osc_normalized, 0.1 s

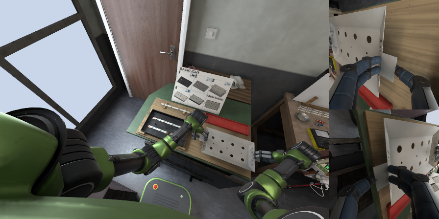R 464 -474 907, 6 61 -79, 7 78 62, 13, tips 0 -15 145, 12 15 146, -12 15 146. L 495 -135 907, -5 -60 -80, 7 79 -60, 12, tips 0 16 144, 12 -14 146, -12 -14 146. Base. Camera 103 17 1710, 55 17 -82, 29 -96 0

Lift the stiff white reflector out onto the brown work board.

[0.003, -0.003, -0.039, 0.000, 0.000, 0.000, 1.00, 0.000, 0.000, 0.000, 0.000, 0.000, 0.000, 0.000, 0.000, 0.000, -0.002, 0.005, -0.036, 0.000, 0.000, 0.000, 1.00, 0.000, 0.000, 0.000, 0.000, 0.000, 0.000, 0.000, 0.000, 0.000, 0.000, 0.000, 0.000]
